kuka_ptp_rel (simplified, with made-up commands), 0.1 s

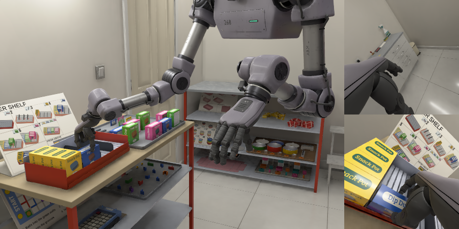R joints 19 6 61 -24 -69 70, 520 -402 105, -8 9 -99, 41 -91 -11, 24, tips 16 19 124, 23 72 126, 5 45 63, -12 43 56, -28 40 51. L joints -13 3 133 2 -82 2, 380 280 268, 0 0 -100, -100 0 0, 96, tips 15 12 123, 26 -105 124, 5 -106 125, -16 -106 122, -40 -102 103. Torso joints 737. Base. Camera 924 827 558, -54 -81 -25, -83 56 -1

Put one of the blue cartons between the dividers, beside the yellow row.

R: PTP_REL {A1 -0.14, A2 -0.09, A3 0.01, A4 -0.11, A5 0.09, A6 0.10}
R: GRIP(22.4)
R: SET_thumb({thumb_x -0.2, thumb_y -5.0, thumb_z 1.0})
R: SET_index({index_x 1.0, index_y 5.1, index_z 1.1})
